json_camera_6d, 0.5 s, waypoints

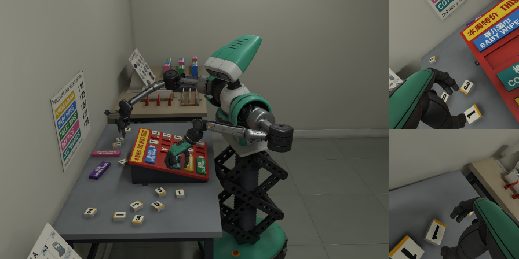R -422 18 2223, 2 92 40, -37 -37 85, 56, tips 15 11 124, 24 83 125, 6 83 125, -10 40 66, -22 39 59. L -72 159 1676, 3 91 41, 100 -6 6, 46, tips 14 -16 124, 24 -77 125, 6 -78 125, -10 -41 66, -21 -39 59. Base. Camera 967, -2 -91 -41
{"right": {"position": [-0.422, 0.018, 2.223], "rotation": [-0.927, 0.167, -0.334, -0.373, -0.365, 0.853], "gripper": 0.056, "thumb": [0.015, 0.011, 0.124], "index": [0.024, 0.083, 0.125], "middle": [0.006, 0.083, 0.125], "ring": [-0.010, 0.040, 0.066], "little": [-0.022, 0.039, 0.059]}, "left": {"position": [-0.072, 0.159, 1.676], "rotation": [-0.083, -0.409, 0.909, 0.996, -0.059, 0.064], "gripper": 0.046, "thumb": [0.014, -0.016, 0.124], "index": [0.024, -0.077, 0.125], "middle": [0.006, -0.078, 0.125], "ring": [-0.010, -0.041, 0.066], "little": [-0.021, -0.039, 0.059]}, "base": [0.000, 0.000, 0.000]}

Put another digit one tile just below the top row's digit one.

{"right": {"position": [-0.421, 0.017, 2.223], "rotation": [-0.927, 0.166, -0.335, -0.373, -0.366, 0.852], "gripper": 0.057, "thumb": [0.015, 0.012, 0.124], "index": [0.024, 0.083, 0.125], "middle": [0.006, 0.082, 0.125], "ring": [-0.010, 0.040, 0.066], "little": [-0.021, 0.039, 0.059]}, "left": {"position": [-0.071, 0.159, 1.675], "rotation": [-0.091, -0.408, 0.908, 0.995, -0.062, 0.072], "gripper": 0.046, "thumb": [0.015, -0.016, 0.124], "index": [0.024, -0.077, 0.125], "middle": [0.006, -0.077, 0.125], "ring": [-0.010, -0.041, 0.066], "little": [-0.021, -0.039, 0.060]}, "base": [0.006, -0.026, 0.075]}
